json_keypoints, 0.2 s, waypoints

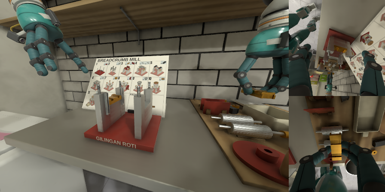R 336 -420 138, 0 -1 -100, -58 -81 1, 21, tips 0 -21 145, 12 17 147, -12 17 146. L 531 68 197, -13 -41 -90, 96 -28 -1, 126, tips 0 75 146, 12 -74 147, -12 -74 147. Base. Head -20 14. Camera 196 -32 186, 91 -33 -24, -34 -94 0
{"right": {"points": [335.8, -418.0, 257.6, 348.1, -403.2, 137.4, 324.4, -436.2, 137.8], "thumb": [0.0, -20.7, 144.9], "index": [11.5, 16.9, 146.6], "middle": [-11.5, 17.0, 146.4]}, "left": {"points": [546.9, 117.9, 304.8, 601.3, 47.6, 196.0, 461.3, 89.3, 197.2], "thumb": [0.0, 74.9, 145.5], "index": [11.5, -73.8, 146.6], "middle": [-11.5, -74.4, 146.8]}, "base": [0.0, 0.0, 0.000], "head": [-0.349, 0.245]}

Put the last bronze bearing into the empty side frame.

{"right": {"points": [352.4, -363.2, 265.9, 360.3, -353.8, 145.8, 345.1, -374.9, 146.0], "thumb": [0.0, -5.6, 139.0], "index": [11.5, 4.6, 142.0], "middle": [-11.5, 4.3, 141.7]}, "left": {"points": [546.9, 118.0, 304.6, 601.2, 47.6, 195.9, 461.4, 89.2, 197.1], "index": [11.5, -74.4, 146.4], "middle": [-11.5, -73.4, 147.0]}, "base": [0.0, 0.1, 0.000]}
